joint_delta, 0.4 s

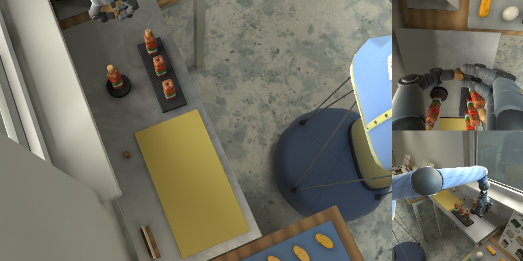R joints 114 44 -125 84 -75 19 -65, 853 -439 125, -2 -1 -100, -98 -22 2, 7, tips 0 -17 157, 15 14 160, -15 12 159. Torso joints 624. Base. Camera 717 325 1342, -4 -28 -96, -99 15 0

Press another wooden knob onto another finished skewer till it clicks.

R559467484584482549592493t500509495i500491495m500493496 T499 B500500500
